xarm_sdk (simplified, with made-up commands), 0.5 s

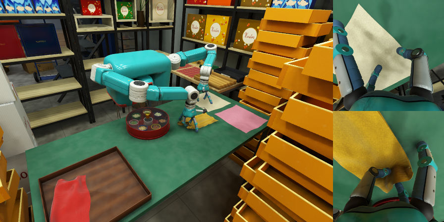R 468 90 11, 0 2 -100, 1 -100 -2, 0, tips 0 -2 120, 76 0 121, 0 10 120, -79 0 121. L 313 355 46, -1 0 -100, 0 -100 0, 50, tips 0 32 123, 96 0 108, 0 -32 123, -93 0 111. Base. Camera 1097 -560 648, -68 52 -52, 59 81 4
right.set_servo_cartesian([468.2, 89.7, 11.4, -178.6, -0.1, 0.6])
right.set_gripper_position(0)
right.move_thumb(0.0, -1.9, 120.0)
right.move_index(76.0, 0.0, 121.4)
right.move_middle(0.0, 10.5, 120.3)
right.move_ring(-79.2, 0.0, 120.7)
left.set_servo_cartesian([312.7, 355.4, 46.3, -179.8, 0.3, -0.2])
left.set_gripper_position(338)
left.move_thumb(0.0, 31.9, 123.3)
left.move_index(96.3, 0.0, 108.3)
left.move_middle(0.0, -31.7, 123.1)
left.move_ring(-93.2, 0.0, 111.2)
base.move(0.0, 0.0, 0.0)

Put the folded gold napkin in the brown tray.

right.set_servo_cartesian([474.8, 80.0, 30.1, -179.7, -0.3, 0.6])
right.move_thumb(0.0, 17.8, 103.4)
right.move_index(75.7, 0.0, 121.6)
right.move_middle(0.0, -18.9, 95.8)
right.move_ring(-77.9, 0.0, 120.4)
left.set_servo_cartesian([312.7, 355.4, 46.2, -179.8, 0.3, -0.2])
left.move_thumb(0.0, 31.8, 123.4)
left.move_index(95.3, 0.0, 108.4)
left.move_middle(0.0, -31.3, 123.6)
left.move_ring(-96.1, 0.0, 108.4)
base.move(0.2, 0.0, 0.0)
